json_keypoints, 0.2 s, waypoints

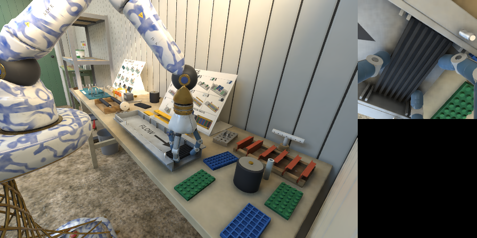R 428 -305 29, 1 0 -100, 1 -100 0, 65, tips 0 -47 147, 33 19 146, -32 18 146. Base. Camera 107 -655 348, 60 70 -38, 77 -64 4
{"arm": {"points": [426.1, -304.9, 149.3, 427.4, -262.7, 29.1, 428.0, -347.8, 29.4], "thumb": [0.0, -46.5, 146.8], "index": [32.6, 19.1, 146.1], "middle": [-32.5, 18.3, 146.2]}, "base": [0.0, 0.0, 0.000]}

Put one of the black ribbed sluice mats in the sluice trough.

{"arm": {"points": [425.3, -304.3, 146.5, 426.7, -260.5, 26.1, 427.3, -350.0, 26.8], "thumb": [0.0, -49.6, 147.0], "index": [34.4, 19.5, 146.1], "middle": [-34.6, 20.0, 146.3]}, "base": [0.3, -0.3, 0.000]}
